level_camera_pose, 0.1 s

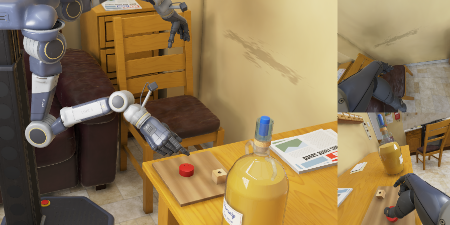R 61 818 1328, 75 64 20, 26 0 -97, 43, tips 15 7 125, 15 87 125, 6 43 74, -10 41 66, -22 39 60. L 55 679 1899, 3 100 -5, -61 -2 -80, 96, tips 15 12 123, 21 -106 124, 4 -106 125, -13 -107 122, -28 -104 102. Base. Camera 950, 1 47 88, 100 -2 0
R515704582575564520526500403043t500500500i500500500m500500500r500500500l500500500 L514670725503600495439498420096t500500500i500500500m500500500r500500500l500500500 B500500500

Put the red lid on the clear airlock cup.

R513712585574564521527500404043i500500501r500500499
